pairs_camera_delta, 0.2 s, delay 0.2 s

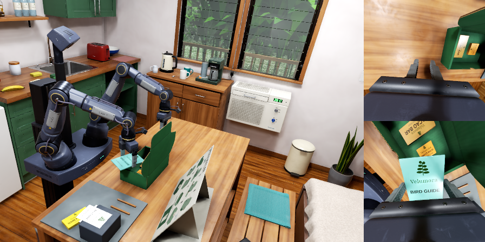R -273 196 1292, -10 89 44, 66 39 -64, 99. L -116 62 1569, -10 96 26, -37 21 -90, 30. Base. Camera 899, 10 -89 -44

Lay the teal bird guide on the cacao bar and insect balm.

R: position x=+59 y=-16 z=+51 rotation rx=+1.9 ry=-15.9 rz=-7.9 grip=-10 | L: position x=+0 y=+0 z=+0 | base forward=+0 left=+0 turn_left=+0.0
